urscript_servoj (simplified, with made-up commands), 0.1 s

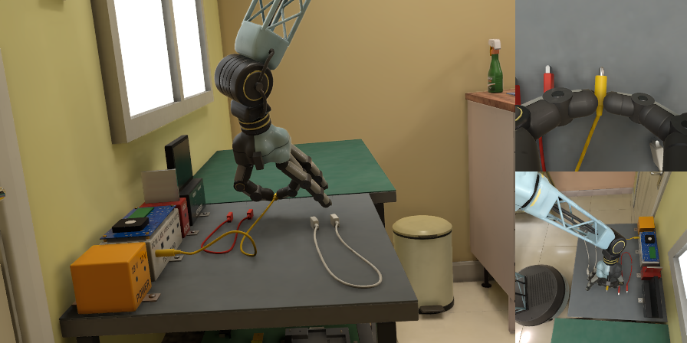R joints 19 68 6 81 138 -48 41, 724 -293 846, -24 -36 -90, -90 42 7, 4, tips 0 -15 158, 30 96 176, 0 12 160, -30 103 173. Torso joints 679. Camera 1006 782 1126, -22 -96 -20, -97 24 -10
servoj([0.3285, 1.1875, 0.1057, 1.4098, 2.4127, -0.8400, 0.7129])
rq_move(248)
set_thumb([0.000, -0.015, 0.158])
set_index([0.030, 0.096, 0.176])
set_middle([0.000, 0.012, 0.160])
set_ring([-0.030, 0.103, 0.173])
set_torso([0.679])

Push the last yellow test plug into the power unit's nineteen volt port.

servoj([0.3294, 1.1780, 0.1100, 1.4121, 2.4151, -0.8500, 0.7100])
rq_move(255)
set_thumb([0.000, -0.009, 0.154])
set_index([0.030, 0.093, 0.177])
set_middle([0.000, 0.002, 0.154])
set_ring([-0.030, 0.098, 0.175])
